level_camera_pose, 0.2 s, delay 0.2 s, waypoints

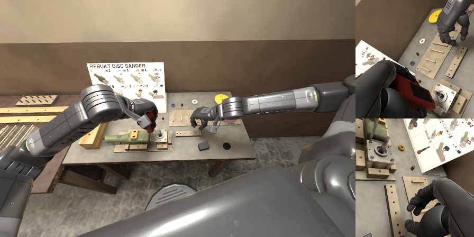R 101 528 338, 0 100 0, -79 0 61, 13, tips 15 33 125, 24 61 126, 7 61 125, -9 41 66, -21 39 59. L -112 412 283, 0 100 0, -48 0 -88, 36, tips 14 -21 124, 21 -72 126, 4 -72 125, -13 -71 122, -28 -67 109. Base. Head -17 53. Camera 641, 0 81 59, 100 0 0
R525632334500600500421500561013t500500500i500500500m500500500r500500500l500500500 L472603321500600500452500412036t500500500i500500500m500500500r500500500l500500500 B500500500 E500500

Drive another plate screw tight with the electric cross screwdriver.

R525632334500600500421499562013i500501500m500499500 L472603321500600500452500412021t501463486i500522493m500512496r501505498 B501499501
